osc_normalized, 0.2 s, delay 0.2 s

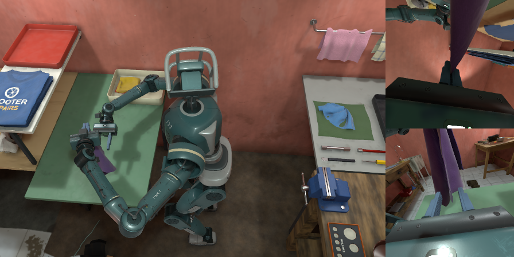R 462 51 964, -7 98 -20, 100 7 0, 39. L 468 102 1194, 30 -92 -26, 95 31 1, 2. Base. Camera -60 918 2274, 6 -61 -79, -100 -8 -1

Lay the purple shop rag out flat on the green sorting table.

[0.000, 0.004, -0.002, 0.000, 0.000, 0.000, 0.35, 0.000, 0.000, 0.000, 0.000, 0.000, 0.000, 0.93, 0.000, 0.000, 0.000]
